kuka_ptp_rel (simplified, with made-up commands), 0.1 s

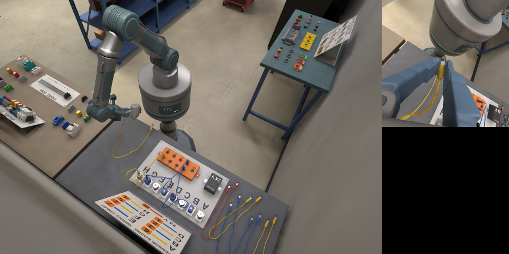R joints 46 32 115 -2 75 -17, 250 -241 291, -49 46 -74, 51 84 18, 12. Torso joints 400. Base. Camera 1019 -147 1254, -52 18 -84, 25 97 5

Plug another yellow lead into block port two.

PTP_REL {A1 0.57, A2 -3.58, A3 -0.05, A4 0.83, A5 0.80, A6 -1.22}
GRIP(0.2)
